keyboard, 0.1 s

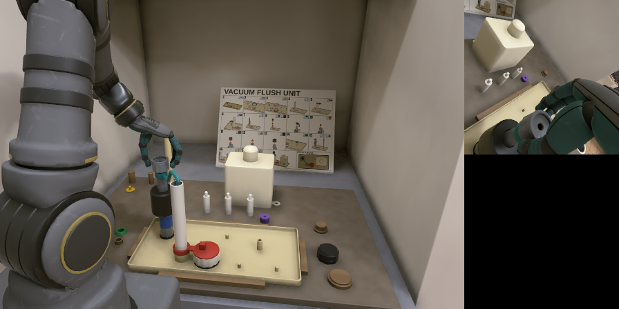R -162 318 690, -1 100 0, 99 1 11, 41, tips 13 12 105, 17 66 105, 2 66 106. Base. Camera 541, 0 40 92, 100 0 0

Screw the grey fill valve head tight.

> q11 z2 middle 1 -1 0
